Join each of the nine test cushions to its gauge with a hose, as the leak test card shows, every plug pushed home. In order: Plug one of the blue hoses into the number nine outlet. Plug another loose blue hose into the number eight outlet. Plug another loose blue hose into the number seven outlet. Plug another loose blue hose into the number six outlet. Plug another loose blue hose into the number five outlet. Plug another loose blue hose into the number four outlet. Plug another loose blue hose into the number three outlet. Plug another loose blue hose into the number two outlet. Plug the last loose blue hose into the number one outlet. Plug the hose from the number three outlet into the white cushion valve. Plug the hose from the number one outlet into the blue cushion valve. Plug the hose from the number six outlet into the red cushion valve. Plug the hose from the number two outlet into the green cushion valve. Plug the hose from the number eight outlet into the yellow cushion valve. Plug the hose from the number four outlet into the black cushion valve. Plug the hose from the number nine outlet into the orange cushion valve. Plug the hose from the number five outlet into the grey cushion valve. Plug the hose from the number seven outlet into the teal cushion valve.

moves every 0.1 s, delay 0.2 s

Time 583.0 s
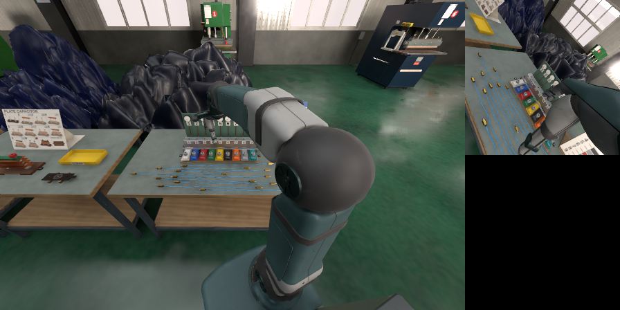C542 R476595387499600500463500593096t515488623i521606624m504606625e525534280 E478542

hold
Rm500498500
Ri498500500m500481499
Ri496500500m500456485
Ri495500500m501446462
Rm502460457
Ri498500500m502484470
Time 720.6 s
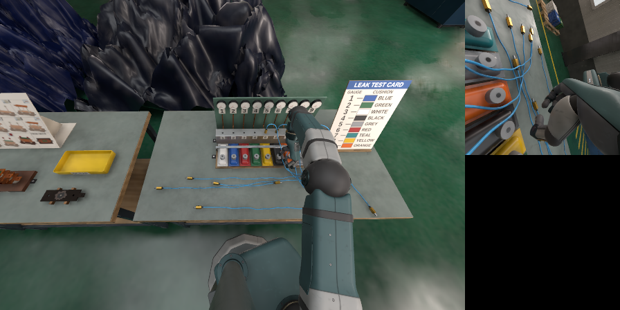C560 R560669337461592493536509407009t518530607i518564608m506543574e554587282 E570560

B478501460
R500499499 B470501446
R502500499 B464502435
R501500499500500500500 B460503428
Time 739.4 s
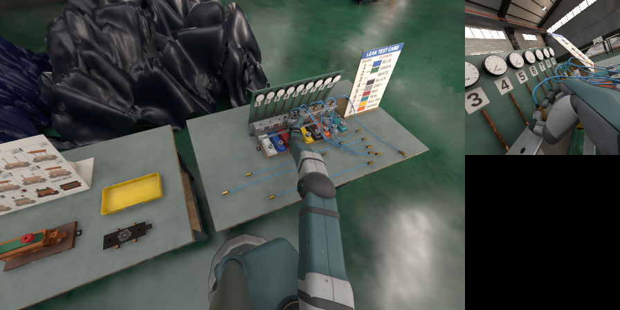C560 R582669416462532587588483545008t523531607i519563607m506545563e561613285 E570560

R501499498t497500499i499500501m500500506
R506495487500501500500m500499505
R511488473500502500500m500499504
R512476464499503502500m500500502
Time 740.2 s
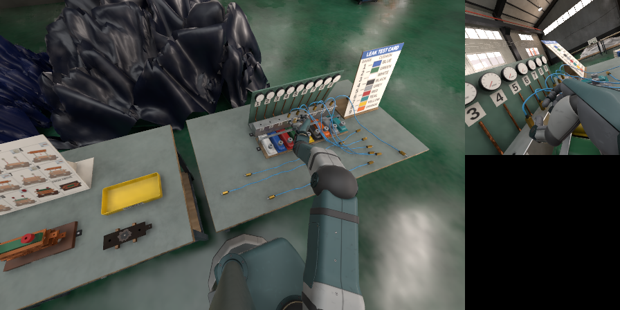C560 R587660401464534587590488541012t518528607i517566608m506544574e563585280 E570560

R486492469485503513500t499500500i499500500
R486494471485503513500t500499500
R485494471485504513500t500499500i500501500
R485495471484504513500
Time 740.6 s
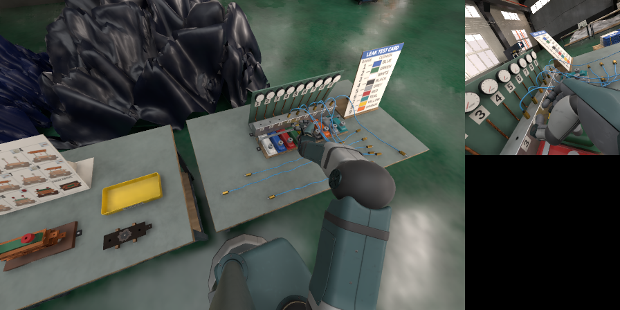C560 R582655387460543581592513538009t517530606i518564607m506544574e560568272 E570560

R485496470484504513500
R486498470484505512500
R486498470484505511500
R486499470484506511500
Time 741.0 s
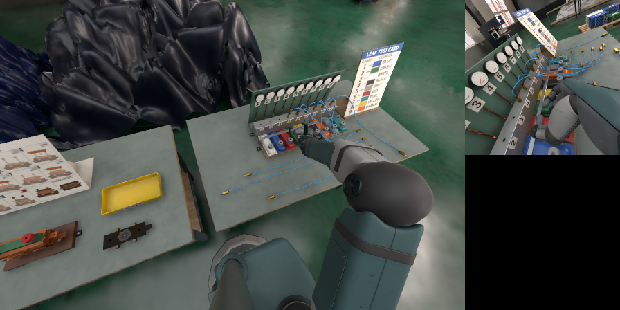C560 R577654375457552574589536527010t517529606i518565607m506544574e557557264 E570560

R486500470483506511500
R486501470483506510500
R485501470483506509500
R485502470483507509500
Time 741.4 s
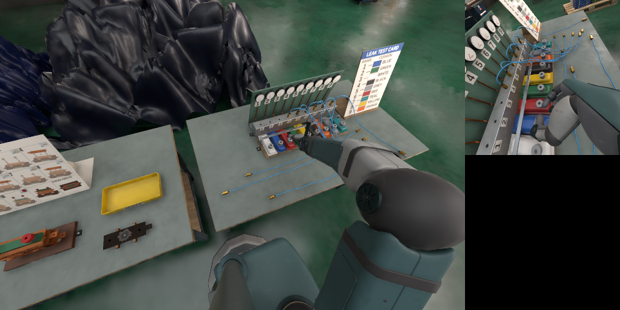C560 R571654362454560565584554510010t517529606i518565607m506544574e555550258 E570560

R485502470483508509500
R486502470482508508500
R486502470482507507500
R485502470482507506500
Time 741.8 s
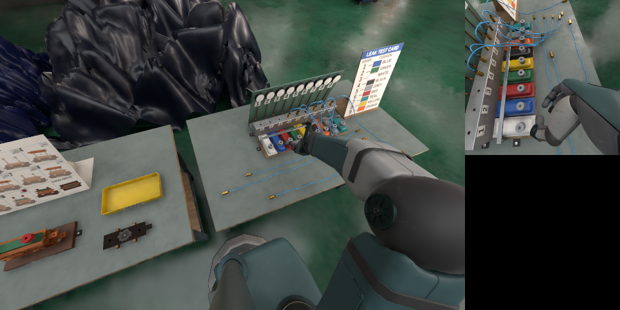C560 R565656349452568556576564487010t517529606i518565607m506544574e553546254 E570560

R485502470482508505500
R485502470482508505500
R486503470481508504500
R486504470481507503500
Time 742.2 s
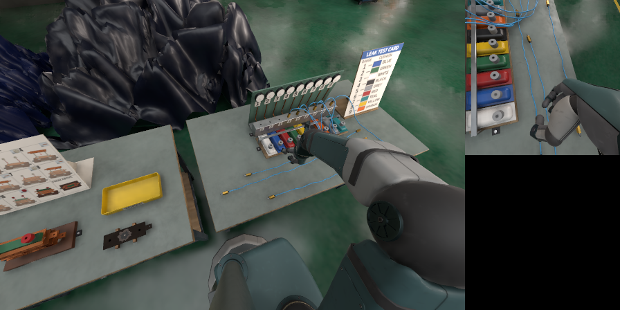C560 R559657336452576543568564463010t517529606i518565607m506544574e551544252 E570560

R485506470481507502500
R485509470481507501500
R485512470481507501500
R485516470480507500500
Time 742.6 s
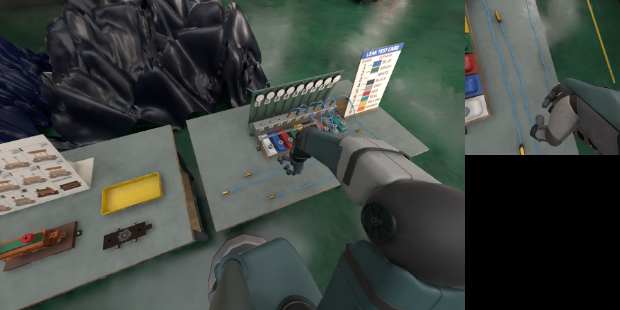C560 R553659323452583528560554441010t517529606i518565607m506544574e549545254 E570560

R485518469480506499500
R486522469481506498500
R486525470481505497500
R485527471481505496500
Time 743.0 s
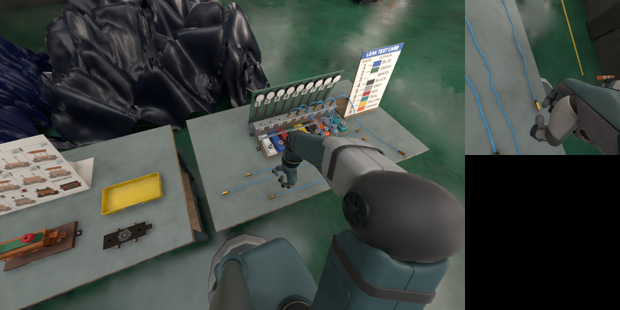C560 R547666310455589509554535423010t517529606i518565607m506544574e546550260 E570560

R486527473482504496500
R492517482489502497500
R497506492
R500500498499500500500
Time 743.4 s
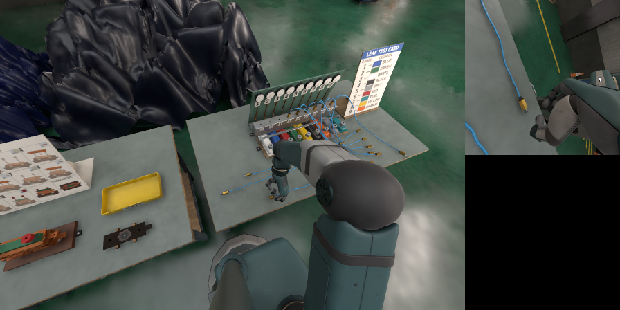C560 R542677297460591488550511414010t517529606i518565607m506544574e543559268 E570560

hold
hold
R508512503500503500500
R514524506500505499500
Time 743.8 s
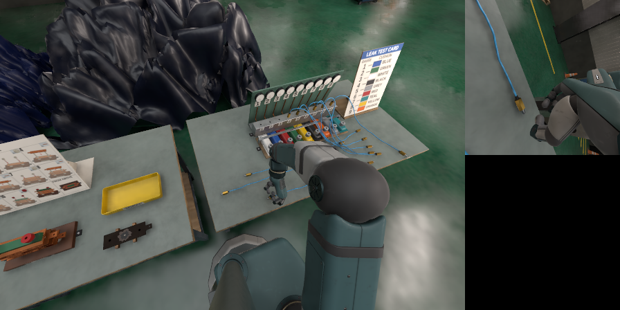C560 R541678296461591487550509414010t517529606i518565607m506544574e543559268 E570560

R515529507500505499500
R510525505
R505519502501502500500
R501515500
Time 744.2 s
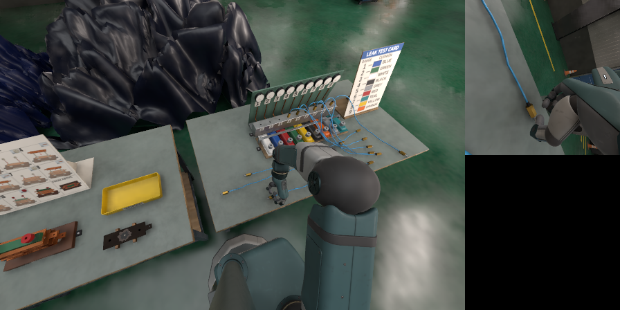C560 R546688299460591489545508411010t517529606i518565607m506544574e547567273 E570560

R500513500
R499513500t500505500i500497501
R500513501i500498503
Ri499499504
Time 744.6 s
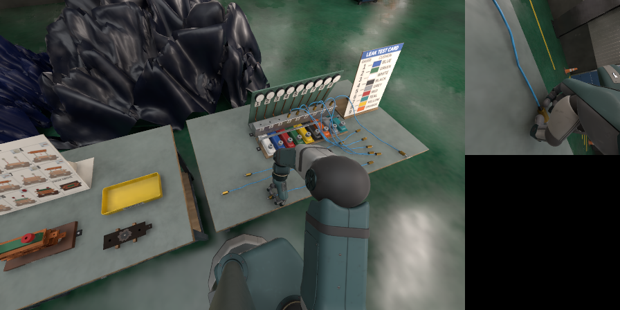C560 R547692300461592489544508410009t517530606i518564604m506544574e547570276 E570560

hold
Rt501500500i499501504
Rt502507497i501494501m500500498
Rt503514492i502488497m500500497
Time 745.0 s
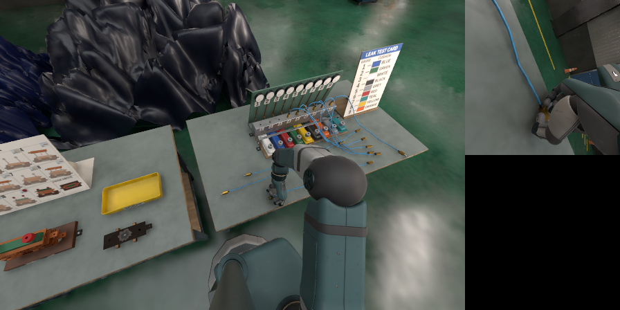C560 R546692300462592489544508410005t517534605i518563603m506544574e547570276 E570560

Rt502516491i502486496m500500497
Rt502515492i502486497m500500497
Rm500500497
Rm500500497
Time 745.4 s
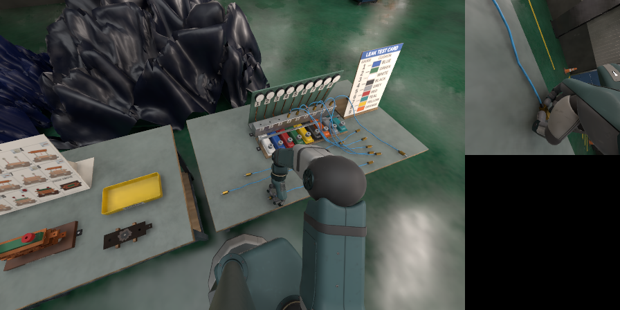C560 R546692300462592489544508410002t518537603i519562602m506544571e547570276 E570560

R503507501t502515492m500500497
R504503501
R504499501i503485497m500500497
R503494501t502516491i503485495m500500497
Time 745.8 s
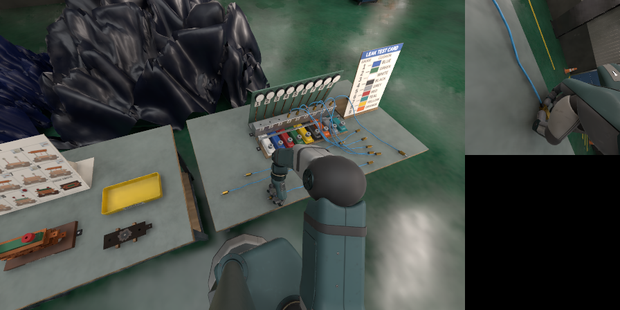C560 R546692299462592489544508411001t519537604i518562603m506544567e547569275 E570560

R503483500t502517490i502484494
R502472500t503518490m500501498
R502464499t503514493i497487494
R501463499t502510495i502490495m500501498
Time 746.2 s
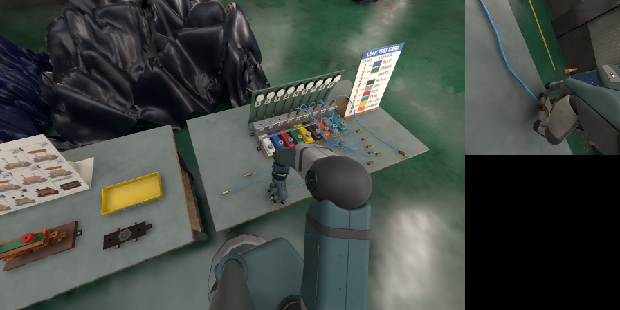C560 R547687299461592490544509411000t517538604i519561606m506544564e547564272 E570560

R500464500t502507496i502492496
R500467500t502510495i502490495
R500479500t502510495
R500492500t501507496i501493497m500500501
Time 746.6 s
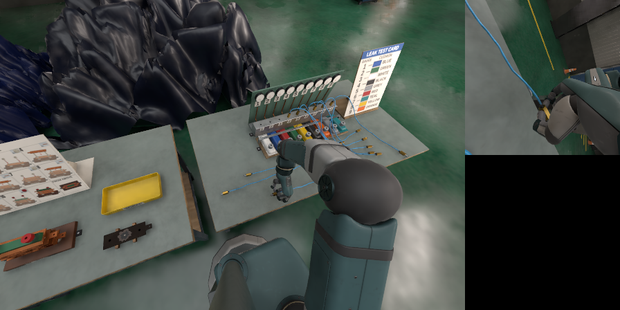C560 R547672299461592490544509411001t518537605i518561606m506545562e547555265 E570560

hold
hold
hold
R491496497505495502500
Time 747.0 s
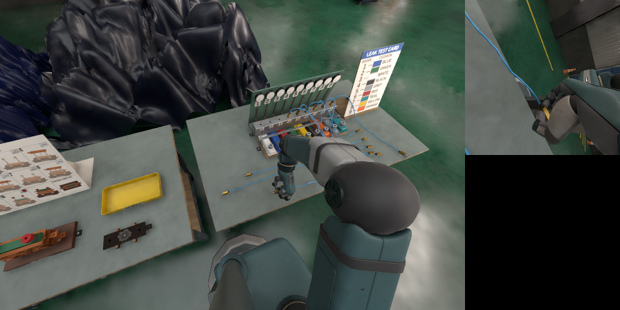C560 R547668299461591490544509411002t518537606i518561606m506545562e547555264 E570560

R483491494511490503500
R478488492514488504500t501509496i502492496
R479489493514488504500t501511495i502490495
R480490494514487504500t501513493i502488494
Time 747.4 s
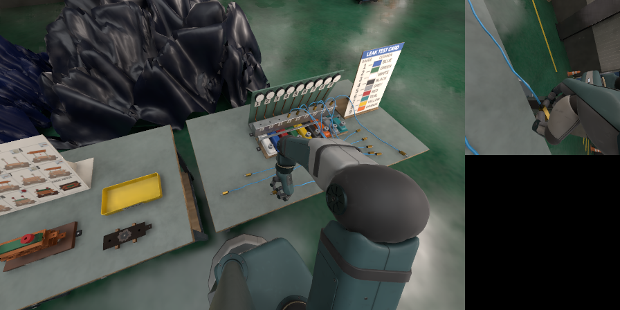C560 R542666298459591495551519416002t518537606i518561606m506545562e543548257 E570560

R480489494514487504500t502515491i502487492
R481489494514487504500t502516490i503485491
R483490497513488503500t503518489i504483490
R486491501514488503500t502518489
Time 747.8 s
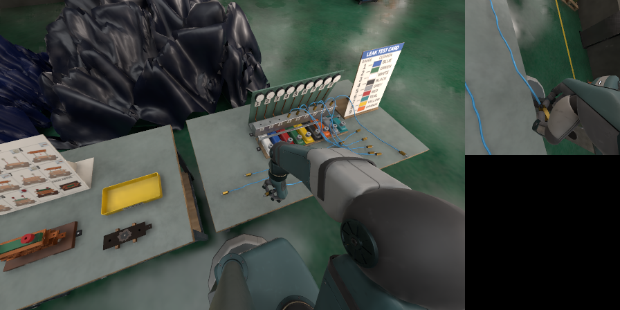C560 R533661296454589505564538433001t518537605i518560606m506545562e539539245 E570560

R490491503515489503500
R494492507516490503500t501515492i503486492
R498493512516490503500t501511495i502489494m500500499
R502495518517491502500t500507497i501492496
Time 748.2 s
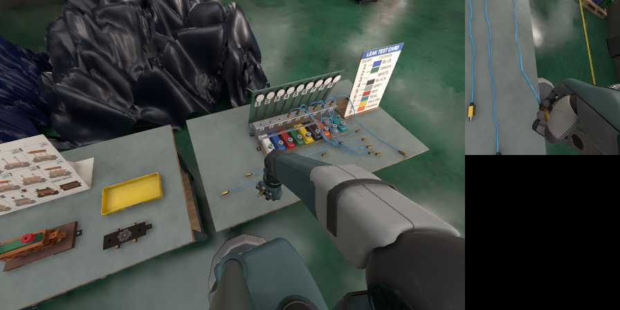C560 R527657297448584515572552454001t519537605i518560606m506545562e538534236 E570560

R506496522517493501500
R510497526518494501500t501509496i502491496
R513497530518495500500t501511494i502490495m500500501
R515497534518495499500t501514492i502488493
